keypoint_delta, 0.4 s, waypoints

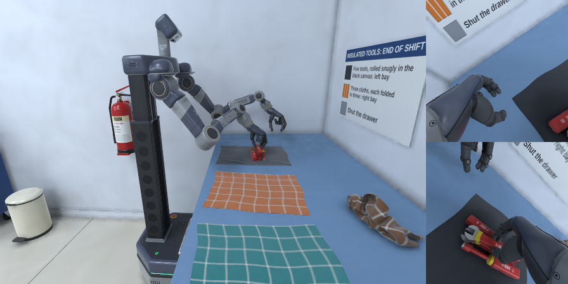R 241 414 1218, 0 100 0, 100 0 -10, 13, tips 14 33 124, 24 60 125, 7 61 125, -10 43 56, -22 42 51. L 385 359 1370, -5 98 -20, -97 0 25, 39, tips 15 -20 124, 24 -74 126, 6 -74 125, -10 -40 66, -22 -39 59. Base. Camera 1282, -1 30 95, 100 4 0

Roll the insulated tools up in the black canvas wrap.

R501505500512499498487499500t504530488i497482493m498487493r500499500l500500500 L500500500504500499496500501t500500500m500500500r500500500l501500499 B500500500
